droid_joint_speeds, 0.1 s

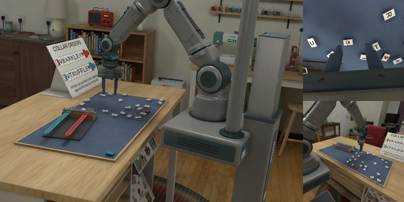R joints 3 36 -3 102 2 43 52, 553 -48 108, 0 -1 -100, -86 -52 1, 42. Torso joints 517. Camera -403 1466 601, 42 -86 -28, -89 -45 6

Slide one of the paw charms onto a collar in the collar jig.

[-0.09, 0.34, 0.03, 0.02, 0.01, -0.36, 0.03, 0.62, -0.002]
